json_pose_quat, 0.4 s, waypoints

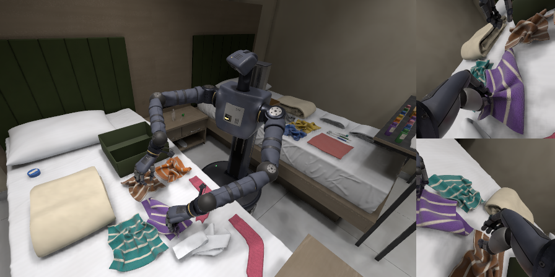R 662 -132 702, 0 0 -100, 100 -4 0, 21, tips 15 29 125, 21 64 125, 4 65 125, -13 65 122, -28 67 109. L 707 93 629, 11 -15 -98, -57 80 -18, 0, tips 15 -37 125, 21 -51 126, 3 -48 126, -12 -47 121, -28 -49 109. Base. Camera 1055 478 1437, -68 -47 -56, -60 79 7
{"right": {"position": [0.662, -0.132, 0.702], "rotation": [0.002, -0.722, -0.692, 0.001], "gripper": 0.021, "thumb": [0.015, 0.029, 0.125], "index": [0.021, 0.064, 0.125], "middle": [0.004, 0.065, 0.125], "ring": [-0.013, 0.065, 0.122], "little": [-0.028, 0.067, 0.109]}, "left": {"position": [0.707, 0.093, 0.629], "rotation": [0.028, -0.303, 0.948, -0.088], "gripper": 0.000, "thumb": [0.015, -0.037, 0.125], "index": [0.021, -0.051, 0.126], "middle": [0.003, -0.048, 0.126], "ring": [-0.012, -0.047, 0.121], "little": [-0.028, -0.049, 0.109]}, "base": [0.000, 0.000, 0.000]}

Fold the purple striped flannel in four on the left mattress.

{"right": {"position": [0.662, -0.132, 0.701], "little": [-0.027, 0.068, 0.109]}, "left": {"position": [0.686, 0.096, 0.649], "rotation": [0.025, -0.352, 0.933, -0.068], "thumb": [0.021, -0.082, 0.100], "index": [0.019, -0.025, 0.113], "middle": [0.005, -0.035, 0.119]}, "base": [0.001, 0.000, 0.000]}
